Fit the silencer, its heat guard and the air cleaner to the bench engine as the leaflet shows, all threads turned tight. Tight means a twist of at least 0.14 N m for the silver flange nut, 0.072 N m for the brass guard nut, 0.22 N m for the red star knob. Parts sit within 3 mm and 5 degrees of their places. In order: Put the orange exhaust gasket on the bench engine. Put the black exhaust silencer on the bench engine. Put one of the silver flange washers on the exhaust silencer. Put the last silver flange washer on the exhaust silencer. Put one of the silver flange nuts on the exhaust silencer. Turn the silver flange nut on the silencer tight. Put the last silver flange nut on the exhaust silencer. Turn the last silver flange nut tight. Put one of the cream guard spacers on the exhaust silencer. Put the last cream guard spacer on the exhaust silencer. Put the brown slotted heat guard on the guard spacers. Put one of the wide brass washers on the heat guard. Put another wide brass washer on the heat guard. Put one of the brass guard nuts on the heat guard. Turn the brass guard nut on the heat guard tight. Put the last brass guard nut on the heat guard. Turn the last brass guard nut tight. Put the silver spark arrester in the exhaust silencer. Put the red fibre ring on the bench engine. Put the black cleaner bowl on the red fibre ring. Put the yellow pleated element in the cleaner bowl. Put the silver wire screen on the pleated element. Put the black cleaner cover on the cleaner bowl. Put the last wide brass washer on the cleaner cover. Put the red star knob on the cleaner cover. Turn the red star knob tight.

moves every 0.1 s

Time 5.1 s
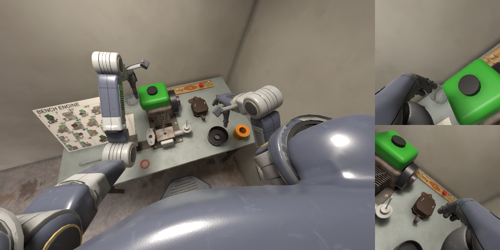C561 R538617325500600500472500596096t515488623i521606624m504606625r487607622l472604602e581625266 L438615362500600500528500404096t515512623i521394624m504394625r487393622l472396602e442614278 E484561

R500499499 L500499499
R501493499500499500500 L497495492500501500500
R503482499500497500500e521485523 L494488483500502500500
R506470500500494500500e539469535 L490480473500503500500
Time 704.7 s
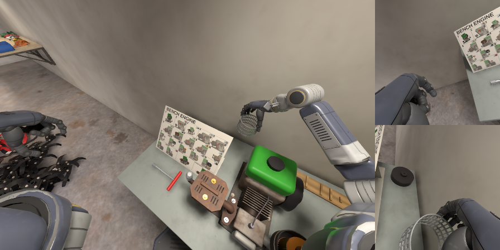C547 R578610356497600499465500594094t515487623i521595625m504596625r488591621l472589609e619589267 L400580303501600500475500403044t515494620i515412622m507456574r490460566l479461559e382589233 E505547

R494474466500510500500
R494477464500510500500e510492484
R494479463499510500500e509491486
R493483462499509501500e508493485
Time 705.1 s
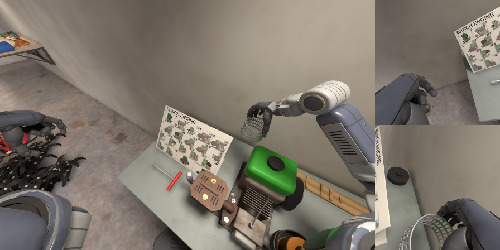C547 R575598338497600500482500598094t515487623i521595625m504596625r488591621l472589609e623586260 L400579303501600500475500403044t515494620i515412622m507456574r490460566l479461559e382589233 E505547

R493487461500507501500
R495495466499506500500
R496503474499504500500
R497505485499502500500
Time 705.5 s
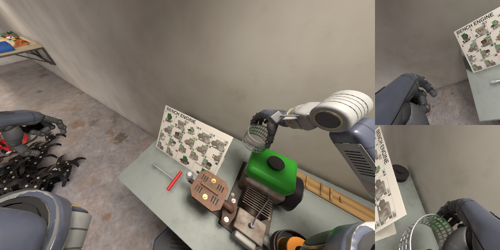C547 R572597325497600500491500600094t516487623i521595625m504596625r488591621l472589609e626586253 L400579303501600500475500403044t515494620i515412622m507456574r490460566l479461559e382589233 E505547

hold
R500500499
hold
hold
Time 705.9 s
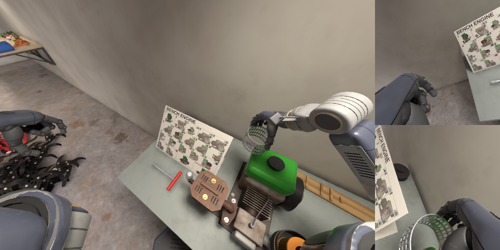C547 R572597325497600499491500600094t516487623i521595625m504596625r488591621l472589609e625586253 L400579303501600499475500403044t515494620i515412622m507456574r490460566l479461559e382589233 E505547

B497500495
B492500485
B485500472
B478500460
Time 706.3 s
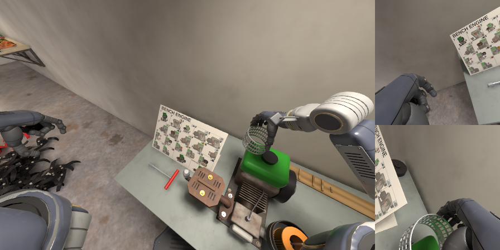C547 R572597324497600499491501600094t516487623i521595625m504596625r488591621l472589609e625586255 L400579303501600499475500403044t515494620i515412622m507456574r490460566l479461559e382589231 E505547

B472501449
B468501440
B464502434
B462502430
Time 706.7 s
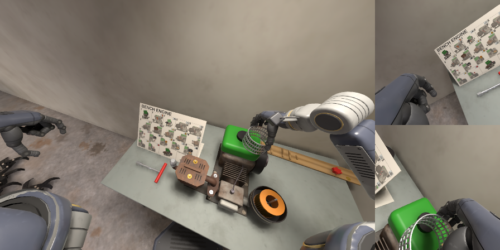C547 R572597325497600499491500600094t515487623i521595625m504596625r488591621l472589609e624586258 L400579303501600500475500403044t515494620i515412622m507456574r490460566l479461559e381589232 E505547

B461502427
B460502426
B461502428
B464502432
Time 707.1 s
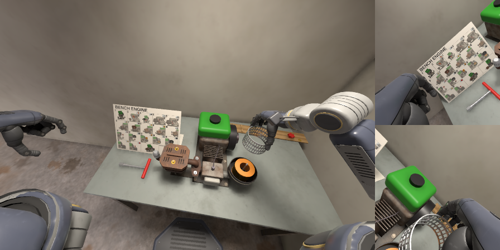C547 R572597325497600499491500600094t515487623i521595625m504596625r488591621l472589609e624586258 L400579303501600500475500403044t515494620i515412622m507456574r490460566l479461559e381589232 E505547

B468502439
B472501448
B477501458
B483500468
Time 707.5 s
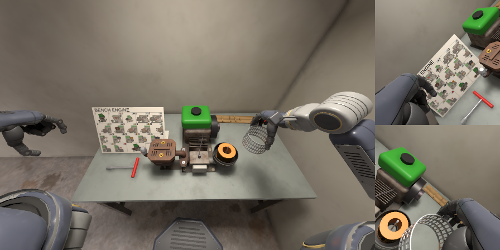C547 R572597325497600500491500600094t515487623i521595625m504596625r488591621l472589609e625586256 L400579304501600500475500403044t515494620i515412622m507456574r490460566l479461559e381589234 E505547

B490500481
B496500493
hold
hold
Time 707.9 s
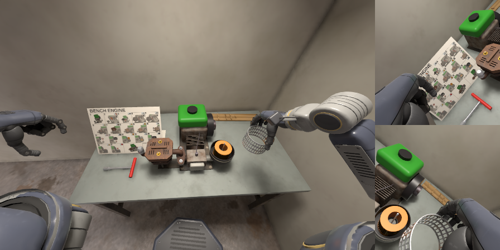C547 R572597325497600499491500600094t516487623i521595625m504596625r488591621l472589609e625586253 L400579303501600500475500403044t515494620i515412622m507456574r490460566l479461559e382589234 E505547

hold
hold
hold
hold
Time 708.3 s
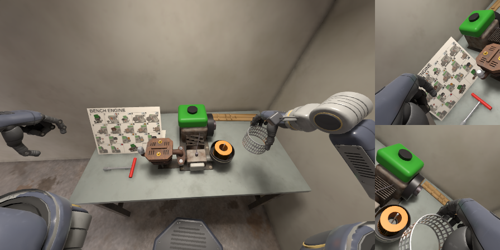C547 R572597325497600499491500600094t515487623i521595625m504596625r488591621l472589609e625586253 L400579303501600500475500403044t515494620i515412622m507456574r490460566l479461559e382589233 E505547

hold
R499499500
R495499502
R490499506500499500500
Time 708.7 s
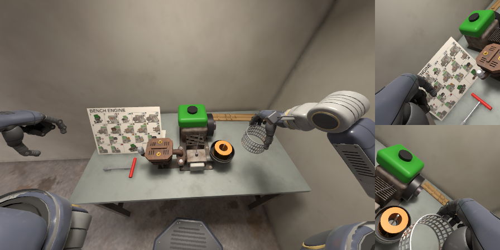C547 R571597326497600499490500600094t515487623i521595625m504596625r488591621l472589609e625586254 L400579303501600500475500403044t515494620i515412622m507456574r490460566l479461559e382589233 E505547

R484502510500498500500
R478507514500497500500
R472513519501496500500
R468518521501495500500
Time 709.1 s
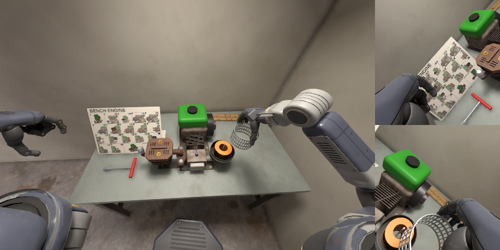C547 R560601334497600499485500599094t516487623i521595625m504596625r488591621l472589609e622586264 L400579303501600500475500403044t515494620i515412622m507456574r490460566l479461559e382589233 E505547

R469524520500495500500e487507523
R473529517500495501500e488510516
R483528511501496501500t499511503i500492501m501496501r499499500
R492523504501497500500
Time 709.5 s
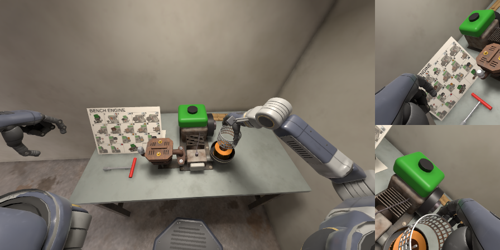C547 R550612340497600499479501598094t515487623i521595625m504596625r488591621l472589609e617590271 L400579303501600499475500403044t515494620i515412622m507456574r490460566l479461559e382589233 E505547

R498513500
R500504499
hold
hold
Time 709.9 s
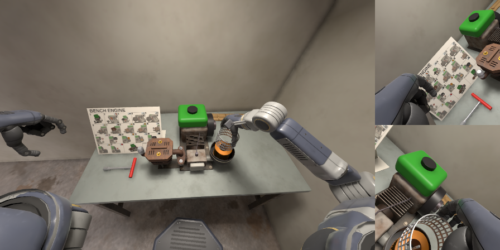C547 R549616340497600499478500597094t515486623i522594625m505596626r487591621l472589609e616592271 L400579303501600500475500403044t515494620i515412622m507456574r490460566l479461559e382589233 E505547

R501506500500500499500
R501513501499500497500
R500516501
R500516500499500498500
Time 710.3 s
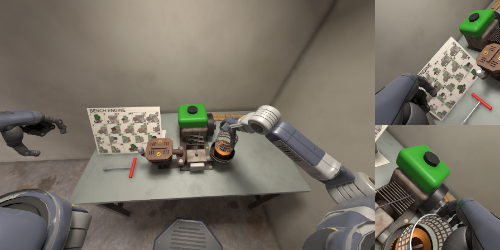C547 R549622341500600498478502597094t515486623i522594625m505596626r487591621l472589609e615594271 L400579303501600500475500403044t515494620i515412622m507456574r490460566l479461559e382589233 E505547

R501514499
R501512499e500504496
R500510499e500503497
R501507499e500503497
